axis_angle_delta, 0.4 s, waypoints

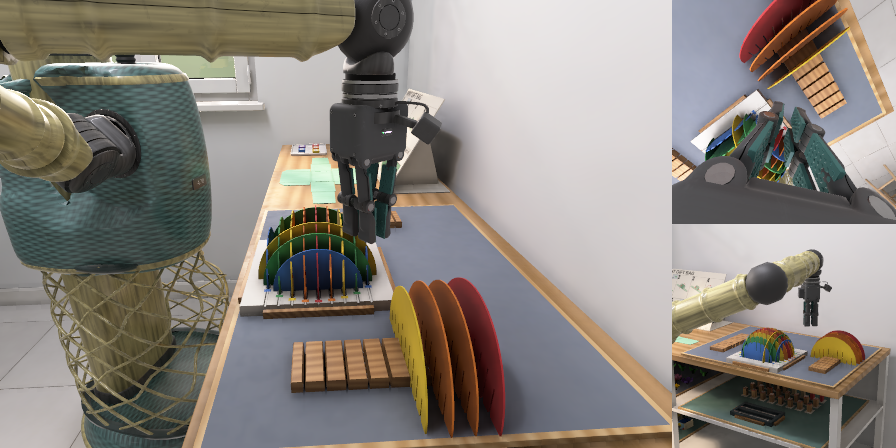R 704 -410 172, -1 0 -100, -58 -81 0, 13. Camera 781 -880 364, -22 90 -38, 97 24 -1

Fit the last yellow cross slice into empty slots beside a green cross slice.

position: 4.9 -4.9 -1.1; rotation: -0.01 -0.02 -1.00 28.7
